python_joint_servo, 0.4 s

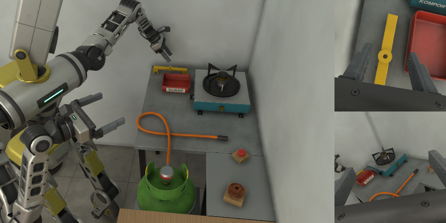R joints 39 15 -21 141 -114 70 12, 327 30 430, 27 96 -7, 96 -28 -10, 110. L joints 19 109 -123 64 -115 -53 63, 43 769 114, 52 27 -81, 46 -89 0, 54. Torso joints 425. Base. Camera 819 -405 1017, -41 61 -68, 83 56 1
right.servo_j([0.682, 0.267, -0.370, 2.468, -1.985, 1.216, 0.213])
right.gripper.move(0.110)
left.servo_j([0.333, 1.902, -2.145, 1.122, -2.015, -0.927, 1.093])
left.gripper.move(0.054)
torso.move(0.425)
base.move(0.000, 0.000, 0.000)

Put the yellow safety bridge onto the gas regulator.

right.servo_j([0.683, 0.267, -0.370, 2.468, -1.986, 1.216, 0.213])
left.servo_j([0.340, 1.891, -2.169, 1.108, -2.001, -0.938, 1.090])
